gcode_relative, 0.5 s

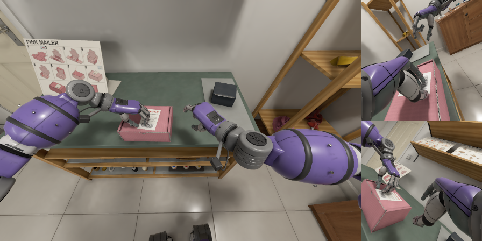R 453 -88 913, 58 29 -77, 69 34 64, 32, tips 15 15 125, 15 79 125, 6 43 74, -10 40 66. L 512 109 843, -4 -19 -98, -12 97 -19, 22, tips 15 -30 124, 21 -66 125, 4 -66 125, -12 -67 122. Base. Head -9 52. Camera 173 -11 1267, 61 -9 -78, -15 -99 0

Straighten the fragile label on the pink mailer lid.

T2 G91 G1 X0.2 Y-1.8 Z0.2 A0.0 B0.0 C0.0 S22.5
T2 M100 (thumb) 0.2 1.7 0.0
